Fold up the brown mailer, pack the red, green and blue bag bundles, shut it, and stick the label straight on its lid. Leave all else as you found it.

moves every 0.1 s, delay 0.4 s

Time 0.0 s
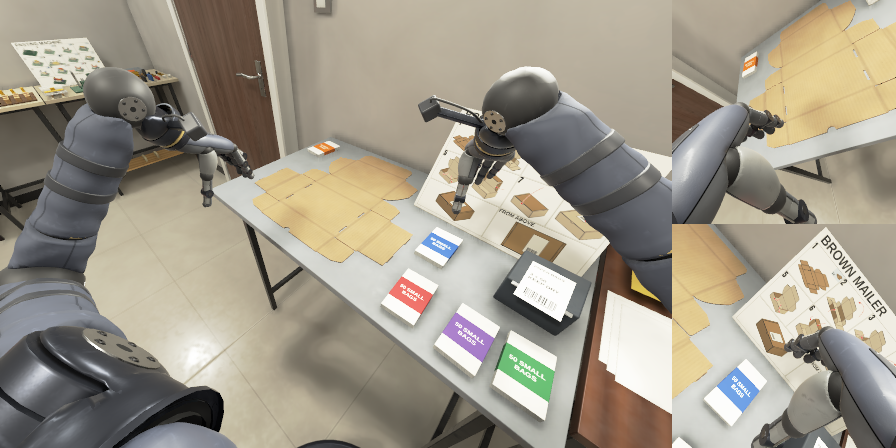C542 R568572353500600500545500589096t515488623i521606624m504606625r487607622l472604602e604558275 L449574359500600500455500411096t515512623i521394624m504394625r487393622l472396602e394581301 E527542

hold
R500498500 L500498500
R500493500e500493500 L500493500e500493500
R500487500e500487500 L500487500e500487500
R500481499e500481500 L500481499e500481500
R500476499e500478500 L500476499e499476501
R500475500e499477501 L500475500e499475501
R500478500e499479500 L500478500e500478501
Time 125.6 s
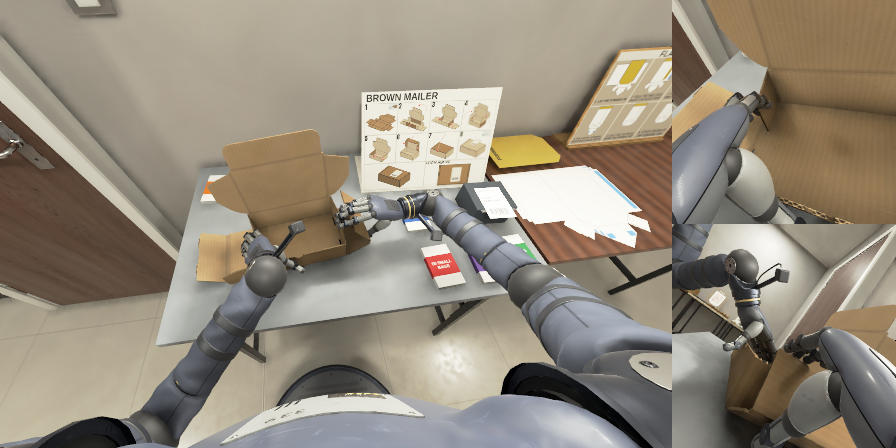C554 R517637343423562481440421485096t515489623i521604625m504604625r488605622l472602604e596606290 L469646331526590535579502439096t514537605i522369606m505368607r488369604l469375583e431630236 E494554

R492495498 Li484497495
R495497500 Lm513515506
R498499500 Lt501501499
hold
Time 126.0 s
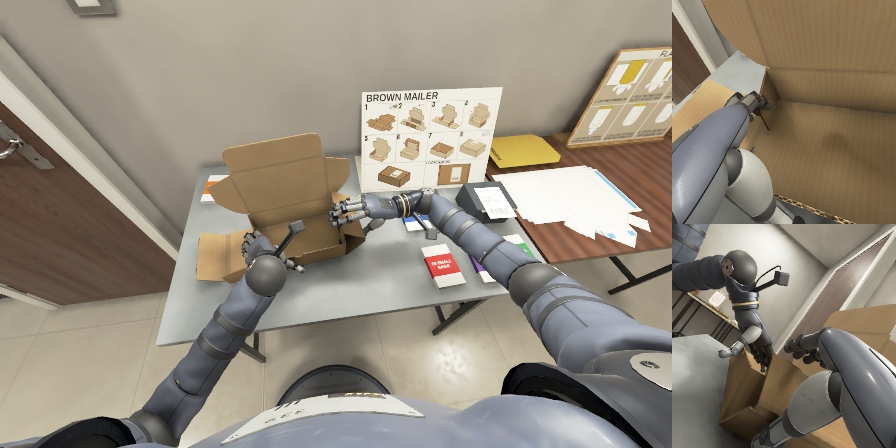C554 R513634342424562481440421485096t515489623i521604625m504604625r488605622l472602604e596606290 L469646331526590535579501439096t514536605i522370607m505368607r488369604l469375583e432630236 E494554

L500504500t501501499
Rt500503501i500497501m500498500r500498500l500497501 Li484496494m512515505
R501501501499500502500t500502501i500488501m500490500r500490500l500491504 Lt501501499
R502501502499499505500i500488501m500488500r500489500l500489505 Li483496494
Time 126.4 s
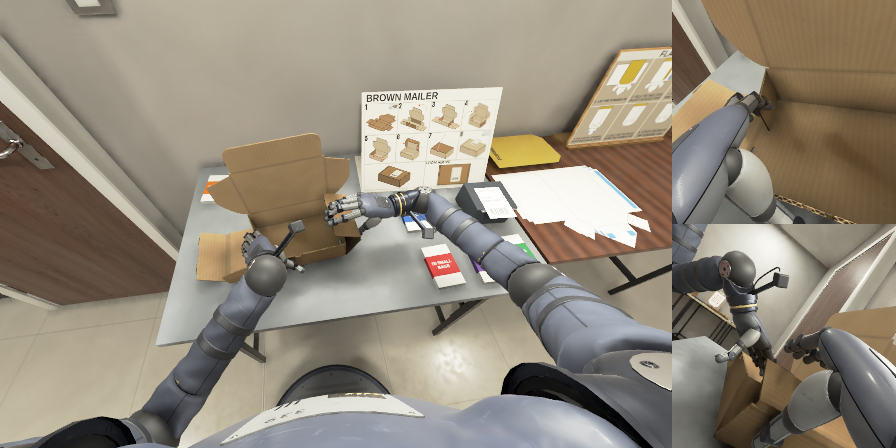C554 R510633341424562481440421485096t515490624i521604625m504604625r488605622l472602604e596606290 L469646331526590535579501439096t514537605i522371607m505369608r488369604l469375583e432630236 E494554

R502502502498499507500i500490499m500488500r500489500l500489503 Lt501500499
R501502501498499507500i500492499m500488500r500489500l500495501
R501502501498500506500t500502501i500496500m500494500r500494500 Li483496494m512516505
R501502501499500505500t500510503i500500501m500501500l500504499 Lm511516505
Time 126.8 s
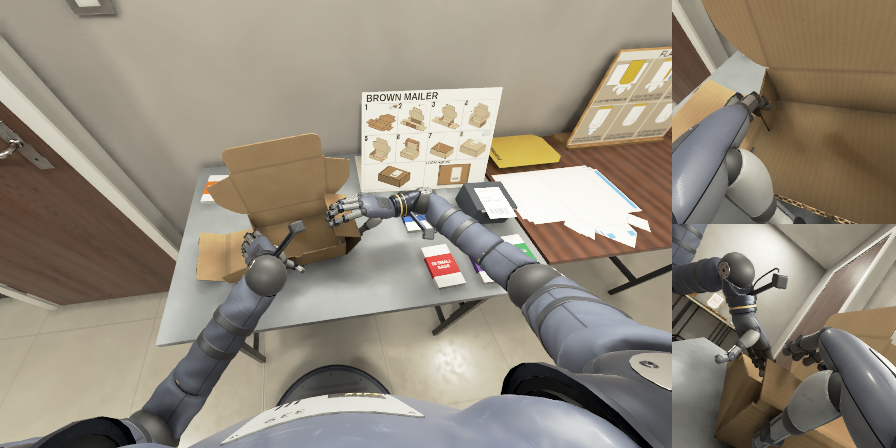C554 R511633341422560481442420486092t515491624i521596626m504598625r488599622l473593608e596607290 L469646331526590535579501439096t515537605i522371607m505369608r488369604l469375583e432630236 E494554

R500503501t500525504i500495501m500501500 Lt502501498
R499503501t501539502i500486500m500496499e493505498 Lt502502498i483496494
R499503500t501528501i500490499m500496499
R500503500t501514498i500495499m500495499r500497500l500497500 Lm511516506
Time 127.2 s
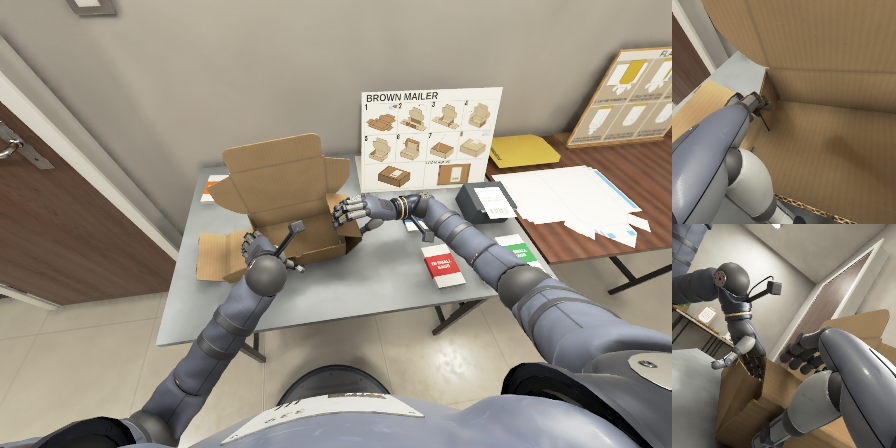C554 R512633342417552479450414487082t515490624i521587626m504586625r488587622l473586609e592609290 L469646331526590535579501439096t514536605i521371607m505369608r488369604l469375583e432630236 E494554

R500503501t500502497m500496500r500493500l500493500
R500502501t500494498i500503500m500497500r500493500l499493500
R501502500t499495498m500497501 Lm511517506
R501503500t499493499i500505500m500501501r500501500l500502500 Lt500501499
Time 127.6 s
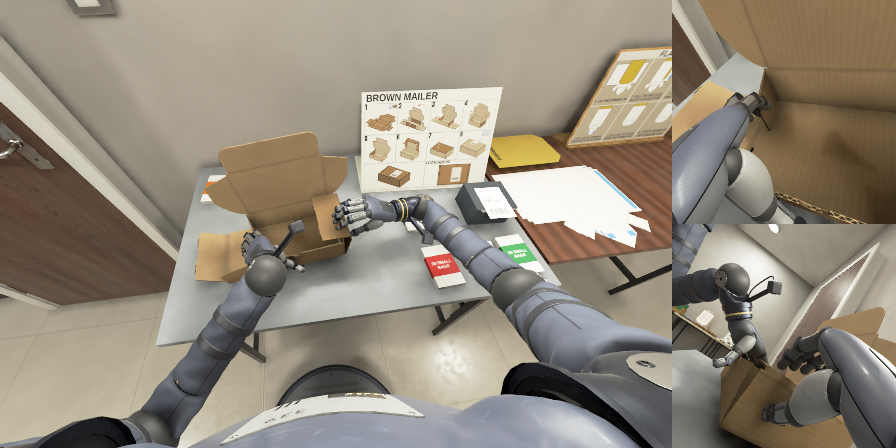C554 R512635342416551479451414487047t515519627i521576626m504584625r488587622l473589609e590610289 L469646331526590535579502439096t515537605i521370607m504369607r488369604l469375583e431630236 E494554

R501504501t499494499
R501503501l500502500
hold
hold
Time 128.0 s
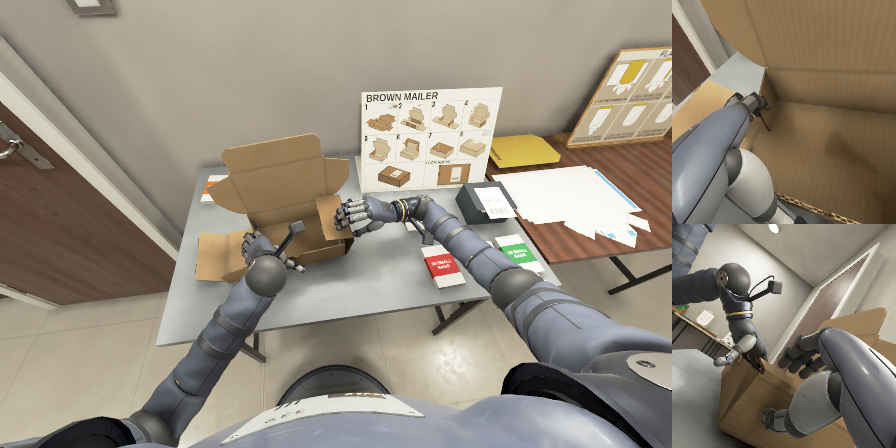C554 R513636342416550479451414487051t515514625i521579625m504581625r488580622l472582609e590610290 L469647331526590535579501439096t516537605i521370607m504369608r488369604l469375583e431630236 E494554

Rt501501500 Lt499500499
R499501500i500498500m500497500r500497500l500497500 Lm511518507
R497500500501500495500t501510500i500496500r500494500l500494500 Li484497494
R494499499503501489500
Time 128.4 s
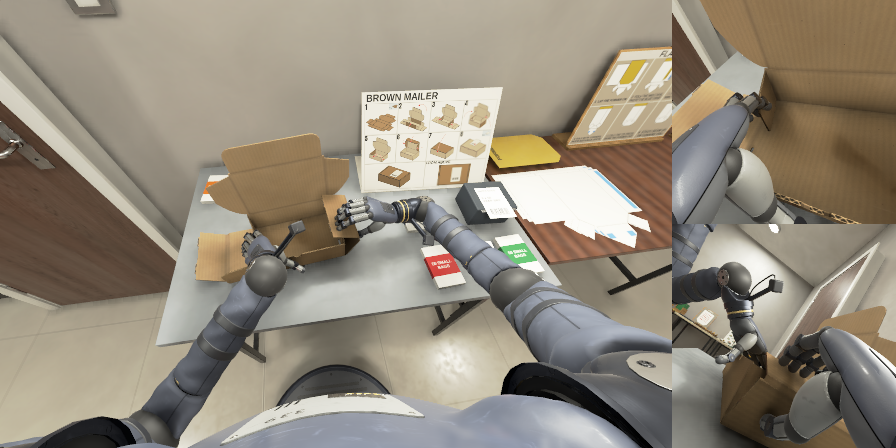C554 R513636342416550479451414487059t514508624i521582625m504582626r488582622l473585609e589610290 L469646331526590535579501438096t516537605i521370607m504369608r488369604l469375583e431630236 E494554

R492499499504501484500t501510500i500497500r500496500l500496500 Lt501501499
R491500498504500482500t500509500i500497500m500498500r500497500l500497500
R491501498504500482500i500496500r500497500l500497500
R492503499505500482500t500507499m500497499r500497500l500497500 Lt501501499
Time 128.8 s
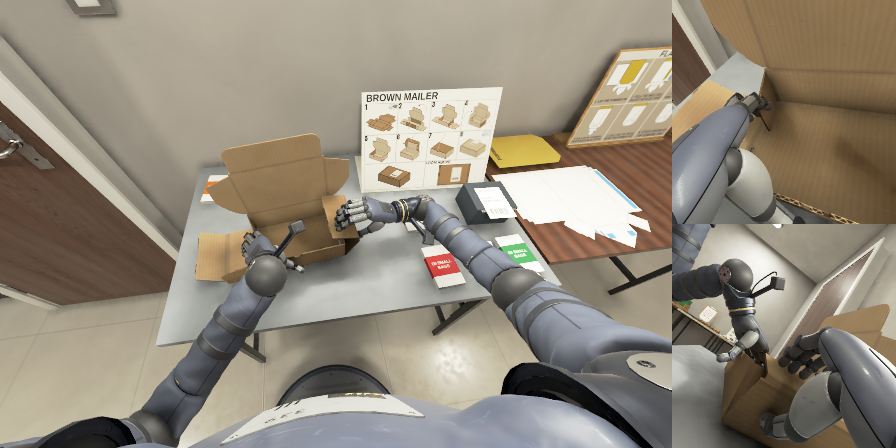C554 R513637342419555479447416486054t515511624i521580625m504580626r488578622l473580609e590610290 L469646331526590535579502439096t514537605i521371607m504369608r488369604l469375583e431630236 E494554

R492504499505500482500t500507499i500496499m500497499r500497500l500497500 L500503500
R492505498504500482500r500498500e507484512 L500502500499500498500t501500500i484495493
R492505498504500482500t500505500i500497500m500498500l500498500 L500501501500500499500t500500501
R493506499504500481500t500504500i500499500 L499501501501501500500t500499501
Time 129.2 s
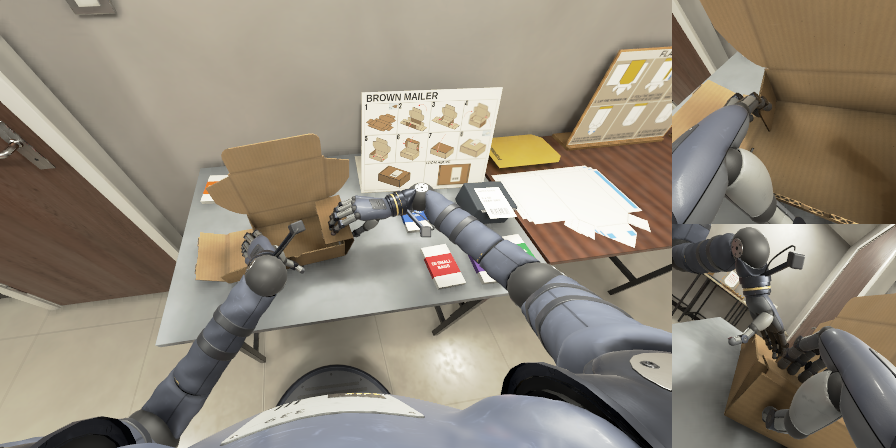C554 R510638341436575484427434482047t515516624i521577625m504578626r488575622l473576609e596606290 L469646331526590535579502439096t514537605i521371607m504369608r488369604l469375583e431630236 E494554

R493506499504500481500t500502500 L499500501
R494506499505500482500t501500500r500499500 L500500501501500500500i485493492
R495504499505500483500t500499500i500501500 L500499502i485492491
R497503499504500483500m500501500 Lm513516505
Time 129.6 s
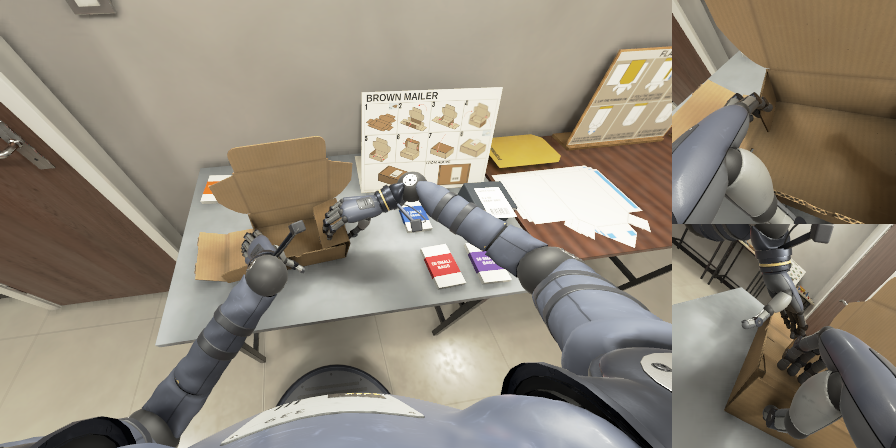C554 R508640341458590489413457478043t515518624i521575625m504576625r488573622l473574609e599600295 L469646331525590535579502438096t515537605i521372608m503370608r488369604l469375583e431630236 E494554

R498502499504500484500 Li485492490
R499502500504500486500
R499501500502500491500t500496500i500504500m500503500r500507500l500507500 Li485491490
Rr500509500 Li485490489m513515505
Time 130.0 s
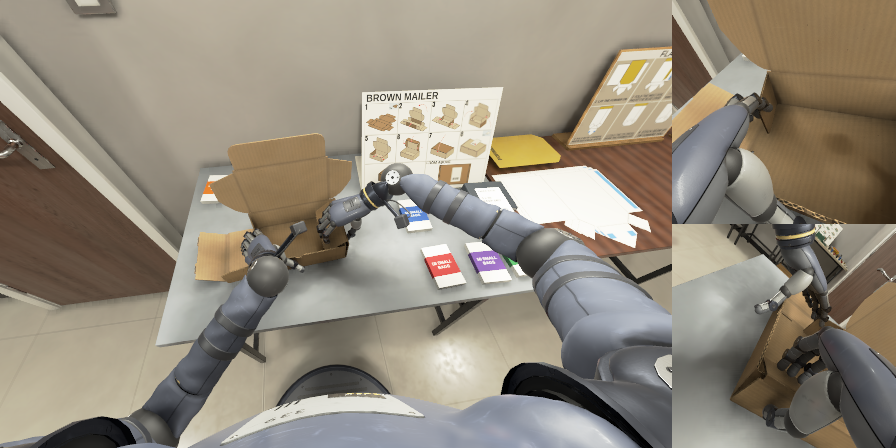C554 R507643340483598496405483476043t515518624i521575625m504575625r488572622l473573609e597594301 L468646332524590536579504438096t515536606i521372608m503371609r488369604l469375583e431630236 E494554

Rt500497500i500504500r500509499l500507500
Ri500501500m500501500r500503500 Li485490489m514515505
hold
Rt500504500i500497500m500501500r500497500l500496500
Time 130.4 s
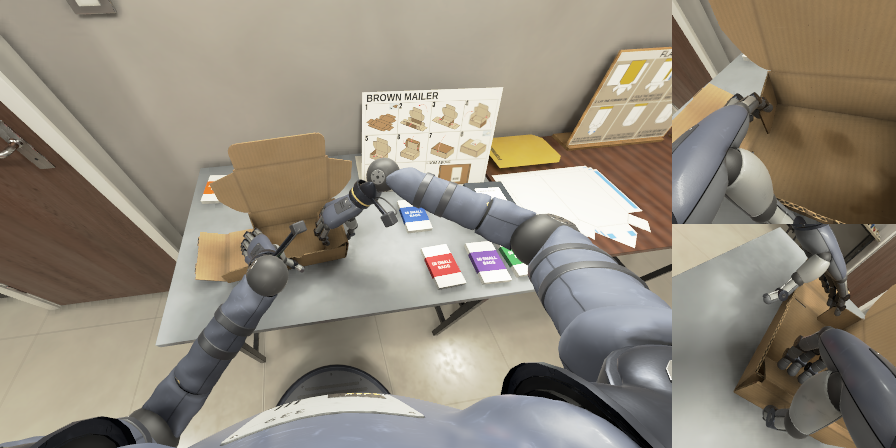C554 R507643340500600500403500475047t515516624i521578625m504578625r488575622l473577609e594590305 L468646332524590536579504438096t515536606i521372608m503371609r488369604l469375583e432630236 E494554

R501501501493499502500t500506500i500495500r500495500l500494500 Li485490488m514515505
R502501502485498503500r500495500
R501500503482497504500t500504500i500501500r500495500l500494500 Lm514514505
R501500503481497505500t500503500r500495500l500495500 Li485489488
R501500502481497505500t500499500r500501500l500495500
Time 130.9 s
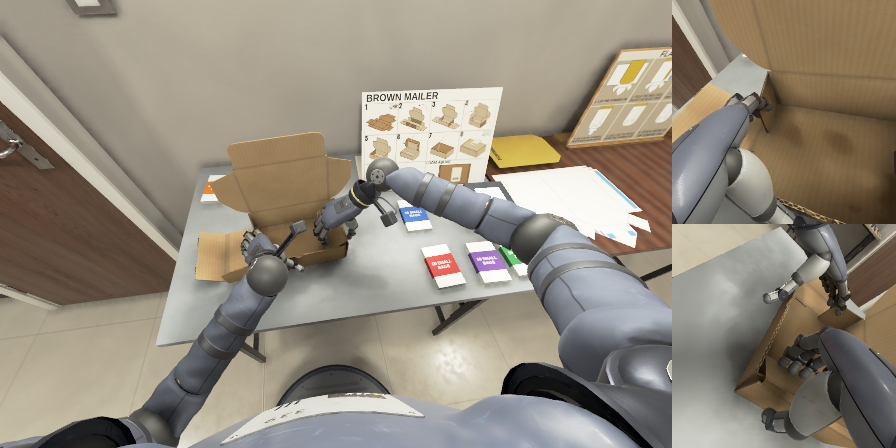C554 R507643340500600500403500475050t515515624i521579625m504580625r488580622l473581609e594590305 L468646332524590536579504438096t515536606i521371608m503370608r488369604l469375583e432630236 E494554

R501501502481497505500t500506499i500495500m500498500r500499500l500503500 Lm515515506
R501501503481497505500r500499500 Lt501500501
R501502503481497504500r500499500
R501502502482497504500t500506499i500496500m500498500r500498500l499500500
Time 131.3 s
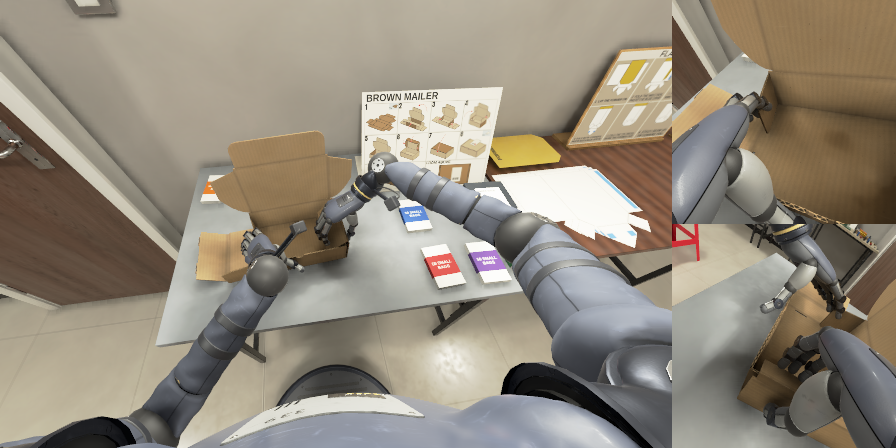C554 R507643340494597476404488473045t515520624i521578625m504580625r488575622l473573609e587592307 L468646332524590536579504438096t515536606i521371607m503370608r488369604l469375583e431630236 E494554

R501502502483497504500t500507499i500496500m500497500l500498500
R502502501488498502500t500508499i500496500m500497500
R503502501494499499500t500508499i500496500m500497500r500498499l500497500 Li485491489
R505503501t500509498i500495499m500496500r500498499l500497500 Lt500500499m515517506
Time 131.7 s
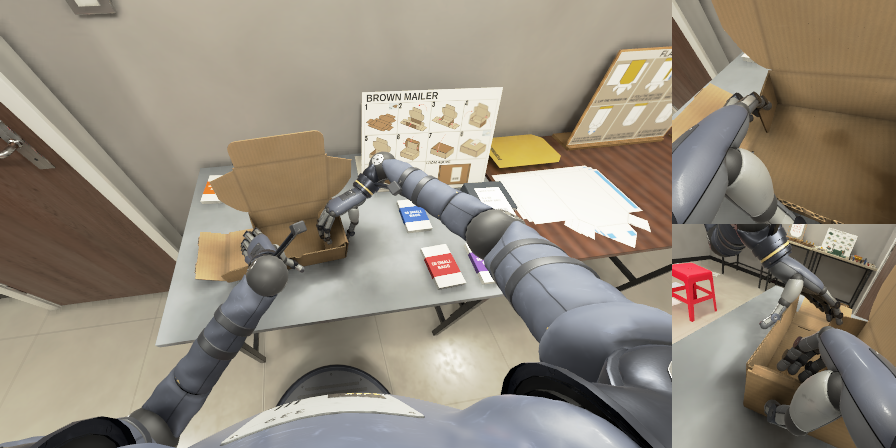C554 R507643340489586449407473474038t516524624i521574625m504578625r487576622l473575609e575593310 L468646332524590536578504438096t515536606i521370607m504369607r488369604l469375583e431630236 E494554

R505502501499500498500t500509498i500494499m500496500r500497499l500496500 Li485492489
Rt501510497i500492498m500496499r500499500l500496500 Lm515518507
Rt501510497i500492498m500496499r500499500l500499500
Rt501511497i500492498r500499500l500499500
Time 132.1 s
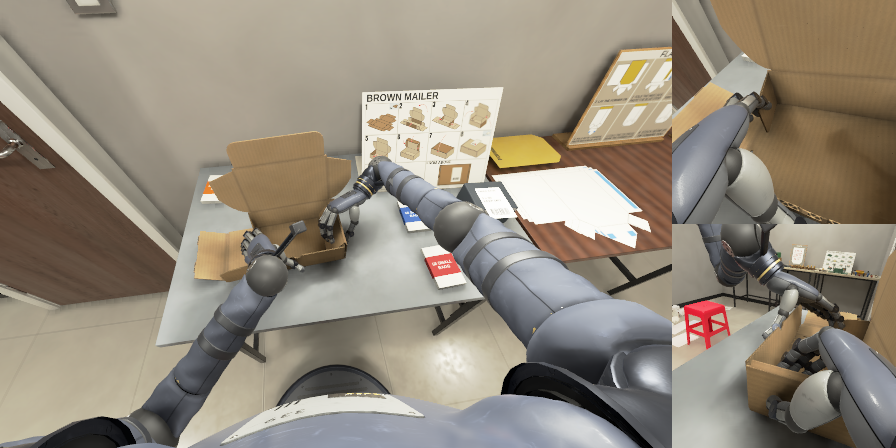C554 R508643340488575435409466477029t516529623i521570625m504575625r487575622l473573609e561591312 L469646332524590536578504438096t515536607i521370607m504368607r488369604l469375583e432630236 E494554

Rt501512497m500498500l500499500 Lt499499501
Rt501513496i500492498m500498500r500498500 Li484490489
Rt501514496i500491498m500497500
R500500500t501515495i499491498r500498500l500499500
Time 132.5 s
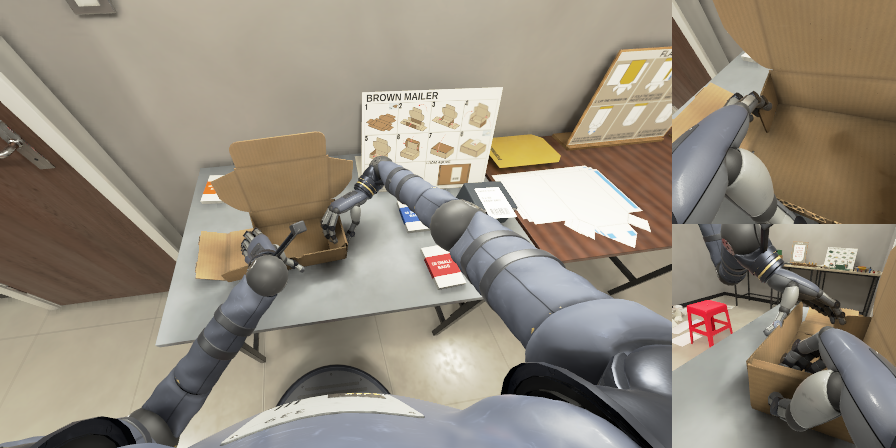C554 R509644341490575434408467477022t515532623i521567625m504570624r487573621l472570609e560590313 L468646332524590536578504438096t515537605i521371607m504369608r488369604l469375583e431630236 E494554

Rt502516495i499491498m500497500r500498500
Rt502517494i499491497m500497499r500498500l500499500
Rt502518493i500491497m500497499r500498500l500499500 Lt501500500m515518506
Rt501519493i500490497m500497499r500498500 Lm515519507
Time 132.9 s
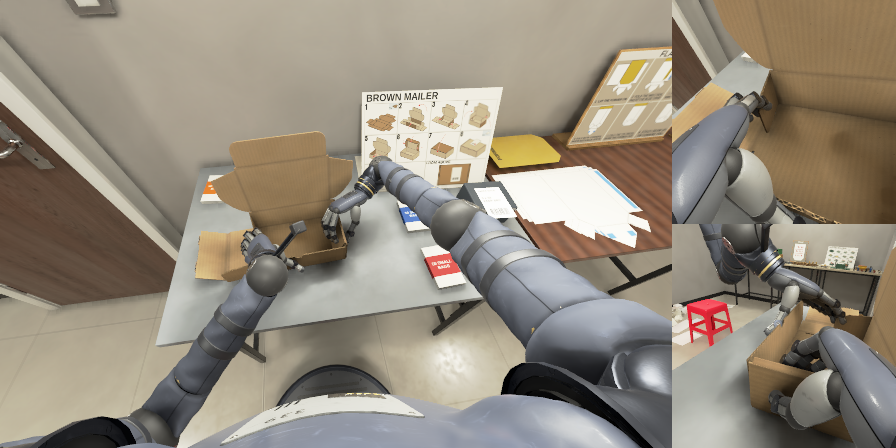C554 R510644341490575435408468477016t516535623i521564624m504567624r487571621l472569609e560590313 L468646332524590536578504438096t514536606i521370607m504369608r488369604l469375583e431630236 E494554

Rt501519492i500489497r500498500l500499500
Rt502520492m500497500r500498500l501498500
Rt502521491i500487496m500497500r500498500
Rt502522490i500486495r500497500 Lt501500501i483491490
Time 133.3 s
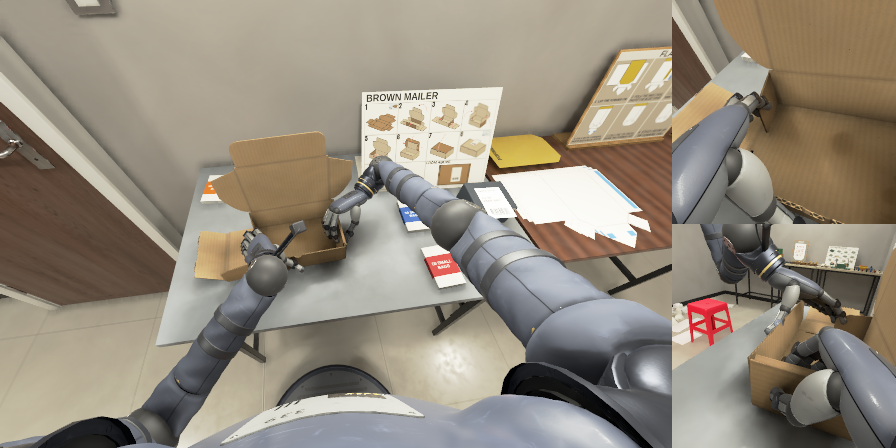C554 R510644341490575435408468476010t516538622i520561624m504564623r488569621l472568609e560590313 L468646332524590536578504438096t514536606i521370607m504369608r488369604l469375583e431630236 E494554

Rt502523489i499484494m500497499l500499500
Rt502525489i499483494m500497499r500497499l500499500 Li483492489m514520507
Rt502525488i499483493m500497499r500497499
Rt502526487i500482493m500496499l500498500
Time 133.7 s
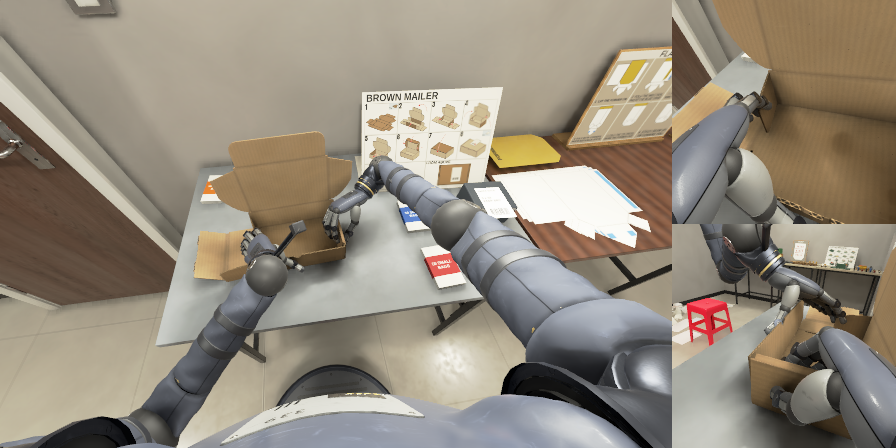C554 R510644341490575435408468477007t516539622i521561625m504560623r488566621l473566609e560590313 L468646332524590536578504438096t515536606i522370607m504369608r488369604l469375583e431630236 E494554

Rt502528486i499481492m500495498 Lt500500499
Ri499480492r500498500 Lm515520507
R500500498t503530484i499479491m500495498l500498500 L501500499501499499500
R500500496499500500500 L502500498
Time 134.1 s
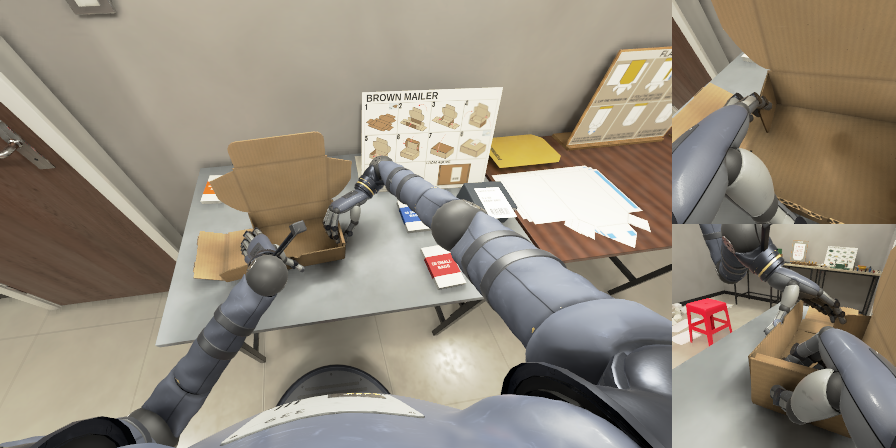C554 R510644341490575435408468477005t516540622i521561625m504559623r488563620l473565609e561590313 L468646332524590536578504438096t515536607i521370607m504369608r488369604l469375583e431630236 E494554

R501500496r500498500l501498500 L503500497501498499500
R501499496
R500499496 L501501499i482492489m515520507
Rt500531483i494479490r500498500 L500501499500498500500
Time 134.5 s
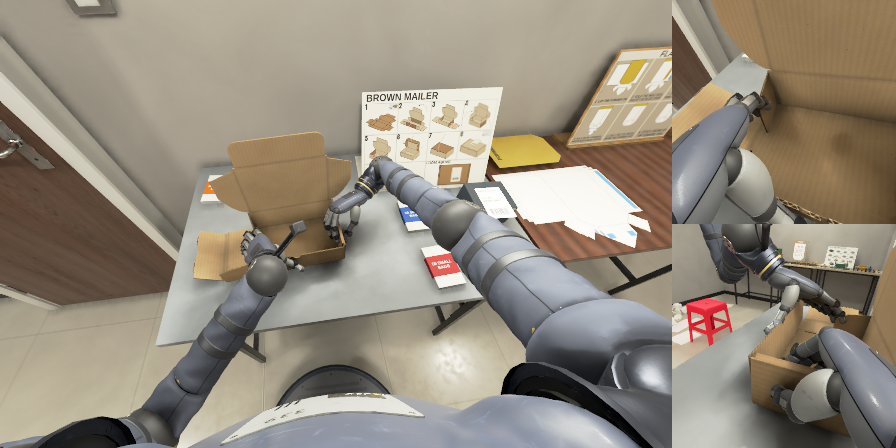C554 R510644341490575435408468477004t517541622i522560625m504558623r488560620l472563609e561590313 L468646332524590536579504438096t515537606i521370607m504369608r488369604l469375583e432630236 E494554

Lt501499501m515521507
R499500498 L501500500501499499500
Ri504480492r500498500 Lt502499501
L500500501
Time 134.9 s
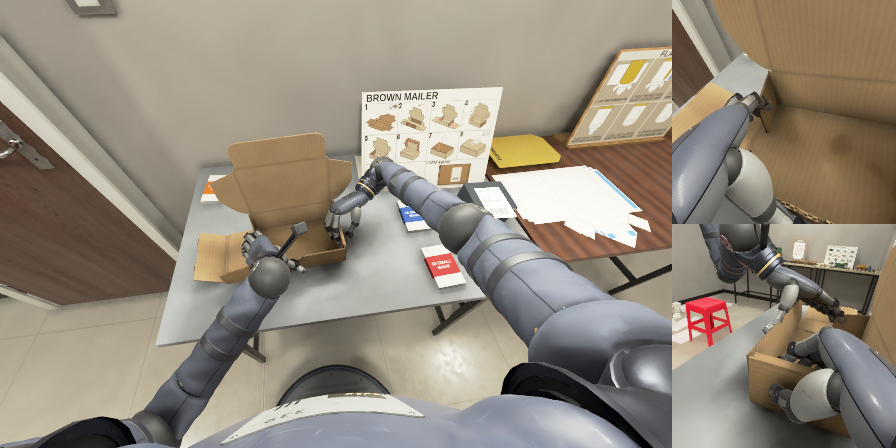C554 R510644340490576435408468477003t519540623i525560625m504557623r488559620l473562609e564592312 L469646331524590537579504439096t514537605i521370607m504369608r488369604l469375583e432630236 E494554

hold
R499502499t501525488i501483494m501496499
R499508499499500499500t499521491i500486495m500498499 Lt503499501i482491489
R499512499499500498500t498518492i500487495l499500500
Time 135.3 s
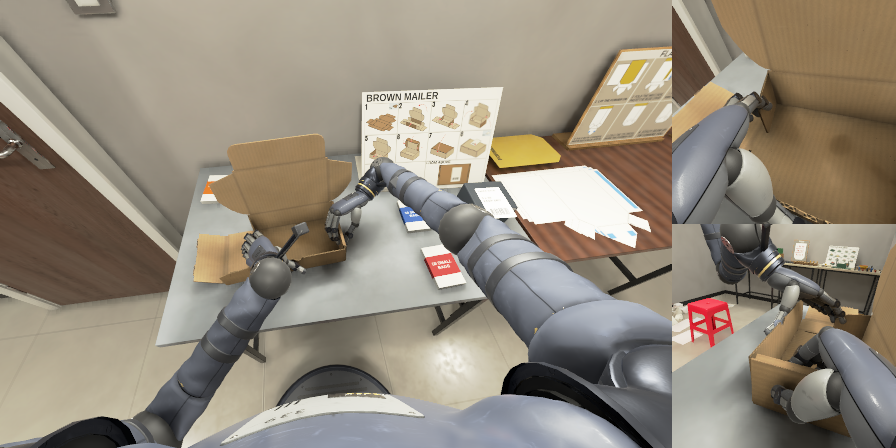C554 R510644339490575435408468477003t516541622i517559624m504558623r488557620l473561609e564592312 L469646330523590537580504440096t514537606i521371607m504369608r488369604l469375583e433630235 E494554

R499515498499500497500t497516493i499488495m500499499
R500518498498500495500t499516493i499489496m501500500
R500519498497501494500t498514494i499490496l500499500 Lm515522507
R500519497497501493500t497512495i499490497
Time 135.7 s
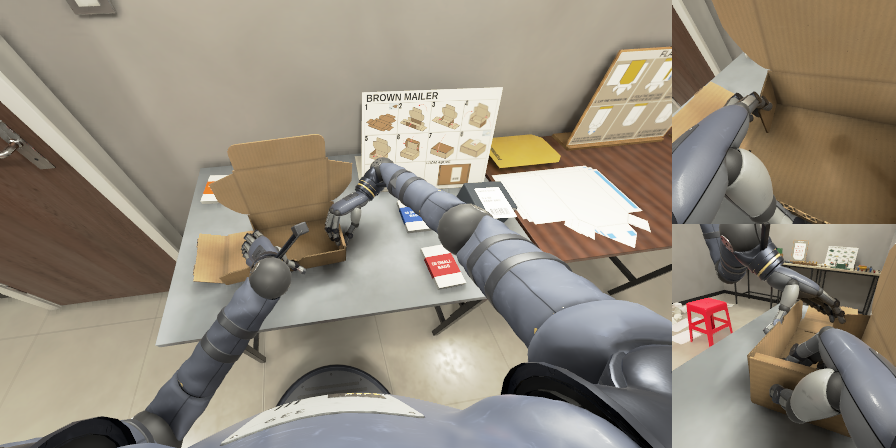C554 R510645340490576435408468476004t518541623i521560625m504558623r488556620l474562609e563592312 L469646331523590537580504440096t514537606i521371607m504369608r488369604l469375583e433630236 E494554

R500519496m499500500 L500500502
R500519496494501494500t495511496i500490497r500500501
Lm515523507
Rr500499500 Li482492488
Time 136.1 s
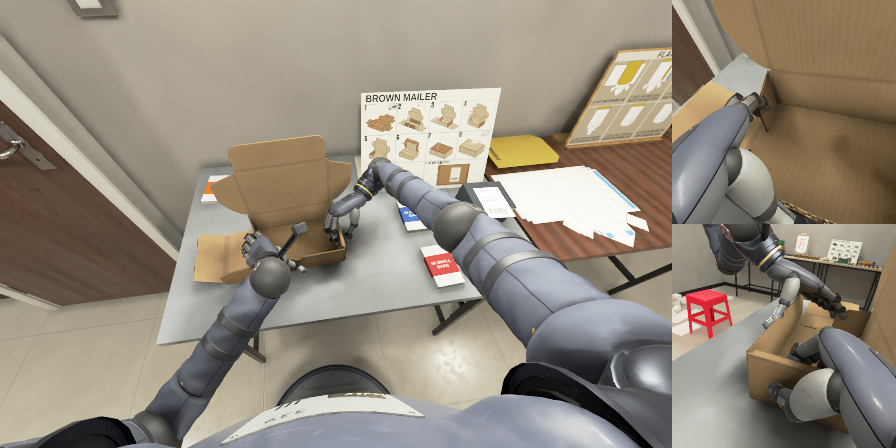C553 R510646342492579439408471475003t522542622i521561625m505559624r487556620l473562609e562591314 L469646331523590537580504440096t516536606i521370607m504369608r488369604l469375583e433630237 E494554

Ri499491497r500498499 Lt500500501
R501516495490501495500t495511496 Lt499500500
Li481492488
Lm515523506
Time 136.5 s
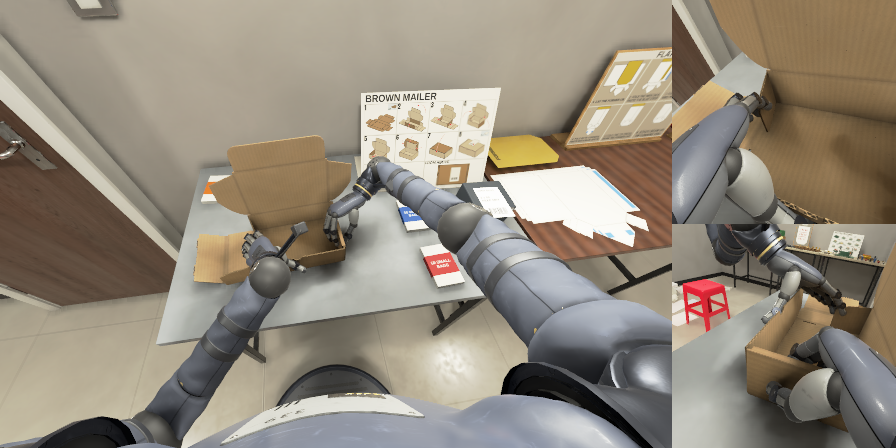C553 R509647342493581442407474473004t523542622i521561625m504560624r487557621l473561609e563592314 L469646331524590537580503440096t516536606i521370607m504369608r488369604l469375583e432630237 E494554

hold
Li481490488m515523506
hold
Rt497506498i500495499
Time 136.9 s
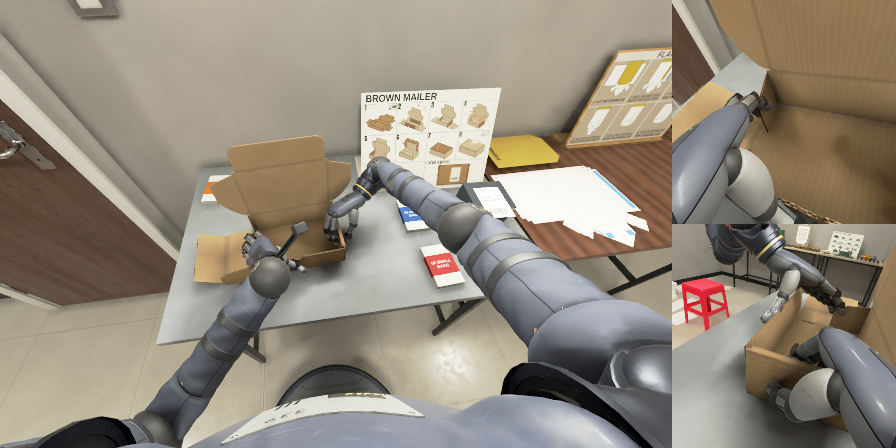C553 R509647342493582443407474473004t523541622i521560625m504560624r487556621l473561609e563592314 L469646331524590537580503440096t516536607i521371607m504369608r488369604l469375583e433630237 E494554

Rt500501500i500499500r500499500
Rt500499500i500501500m500502500r500502500l500502500
Rt499498500i500503500m500503500r500503500l500503500
Rt499497500i500505500m500505500r500505500l500504500 Li481490487
Rt497492500i500508500m500508501r500510500l500509500
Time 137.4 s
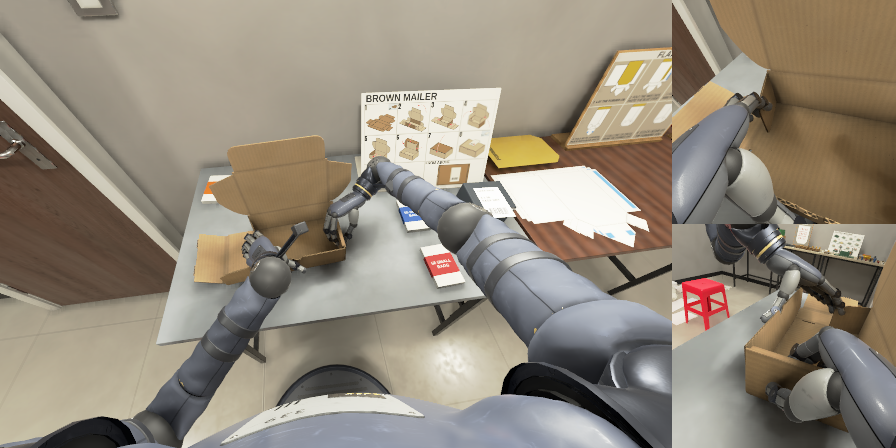C553 R509647342493582443407474473005t523540623i521560625m504560624r487556621l473561609e563592314 L469646331523590537580503440096t515536606i521371607m504369608r488369604l469375583e433630237 E494554

Rt494480501i500513500m500514501r500515501l500512500
Rt493481501m500511501l500512500 Li481489487
Rt495488501r500510500l500508500
Rt497496500
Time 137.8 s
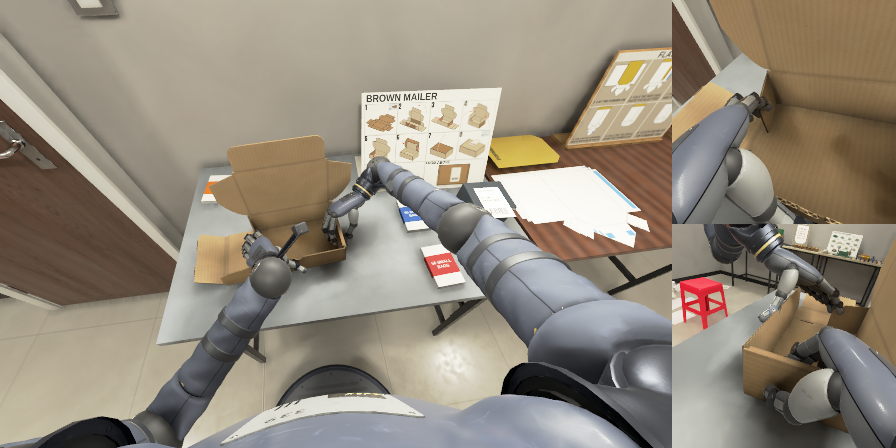C553 R509648343493582443407474474013t523536623i521564625m504563624r487559621l473564609e563592313 L469646331523590537580504440096t515536606i521371608m504370608r488369604l469375583e433630237 E494554

Ri500501500l500502500 Li481489486m516523506
hold
hold
Li481489485
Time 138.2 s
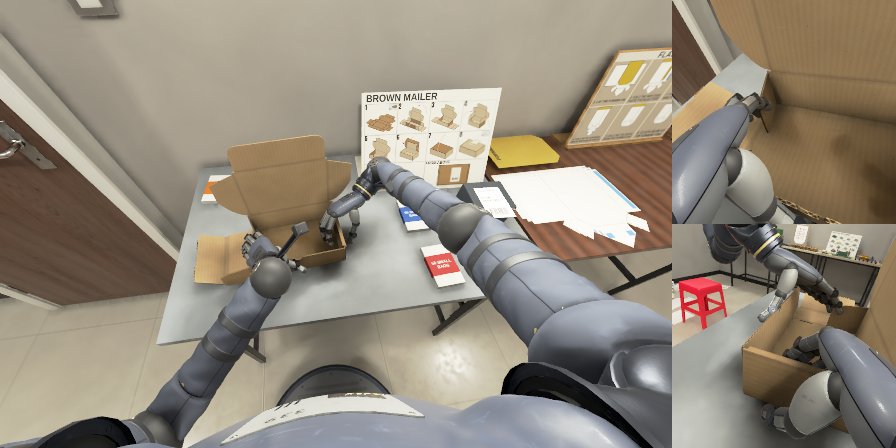C553 R509648343492582443407473474043t516517624i521576625m504576625r487575621l473578609e564592313 L469646331523590537580504441096t515536606i521371608m504370608r488369604l469375583e433630237 E494554

R504513492
R504508492490500495500
R504504493491500495500
R504500493e498497503
R503496494e499496502 Li481488484m516522505
R502492496495500498500
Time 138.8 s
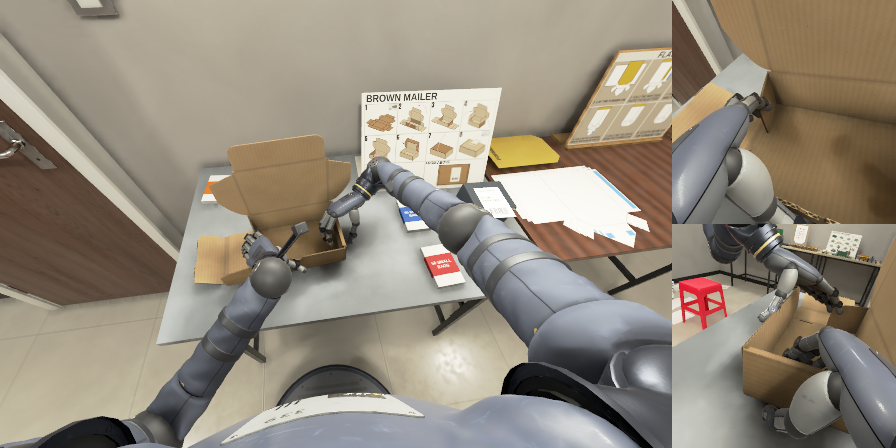C553 R509648343493582443407474474044t516517624i521576625m504576625r487576621l472579609e564592313 L469646331523590537580504441096t515536606i521371608m504370608r488369604l469375583e433630237 E494554

R501492497498500499500
Lm516522506
Lt500501500i481487485
hold
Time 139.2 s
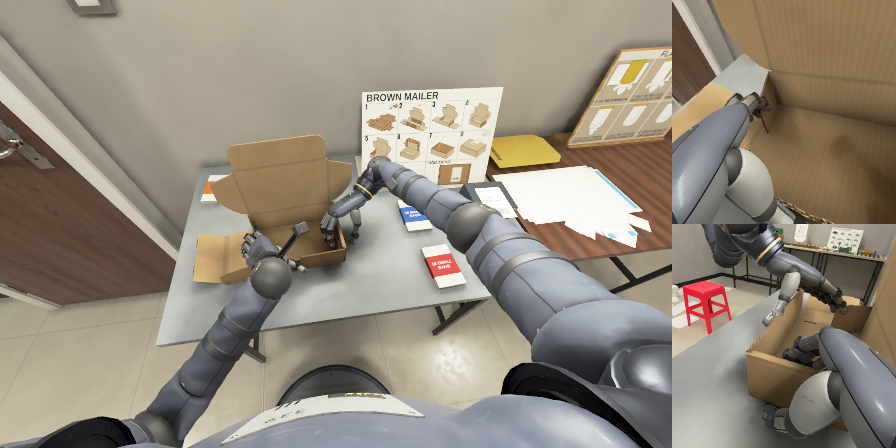C554 R510646340495580440406476475044t516517624i521576625m504576625r487576621l472579609e568591312 L469646331523590537580504441096t515536606i521371608m504370608r488369604l469375583e433630235 E494554

R500500500
Lt498500499i481488484
R499495500503501500500t499492500i500507500m500508500r500508500l500508500 Lt499500499m517523506
R498485501511503501500t499484500i500516500m500517500r500516500l501511499
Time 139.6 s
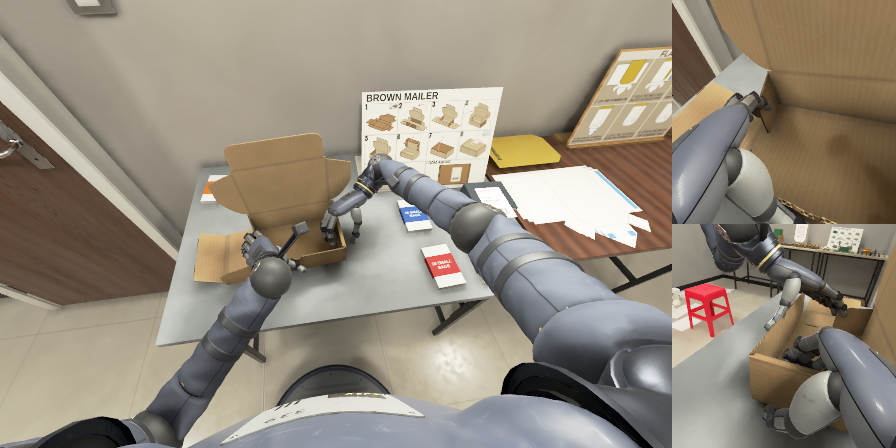C554 R510644339496579439406476476044t516517624i521576625m504576625r487576621l473579609e569591312 L469646331523590537580504440096t515536606i521371607m504370608r488369604l469375583e433630236 E494554

R498476501517506502500t500478500i500522500m500522500r501517500l500516497 Lt501499500
R493469501520509500500t500484500i500515500r500514500
R484467502521512497500i500508500r500509500l500507497
R471475504521515493500l500504498e520484501
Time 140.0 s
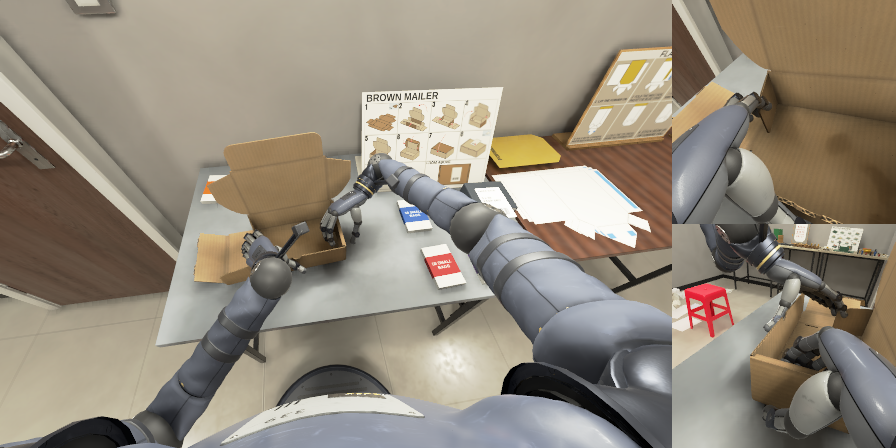C554 R510643339496580440406476476047t515516624i521578625m504577625r487578621l472581610e571591312 L469646331523590537580504440096t514537606i521370607m504370608r488369604l469375583e433630235 E494554

R460490505520518491500r500503500e503485507
R455502505519519490500r500501500
R454508505519519490500 Lt500499501i481488485
R466507504514514493500
